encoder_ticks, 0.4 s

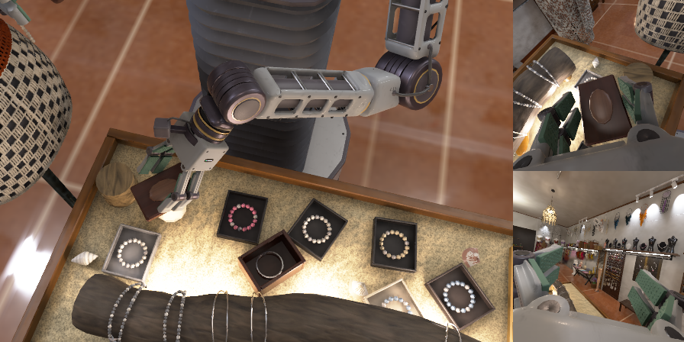R joints 14 35 4 139 -97 38 -7, 494 -136 1320, 57 78 26, 82 -56 -12, 112. L joints 25 15 -43 112 -155 75 7, 555 -71 922, 49 -48 -73, -71 -71 -1, 74. Torso joints 354. Camera 842 172 1680, -42 -11 -90, -25 97 0
2213,2451,2092,3630,943,2485,1972,112,2334,2214,1558,3328,282,2905,2131,74,354

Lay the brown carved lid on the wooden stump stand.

2212,2451,2092,3630,943,2485,1971,112,2446,2157,1396,3247,239,2875,2286,62,355
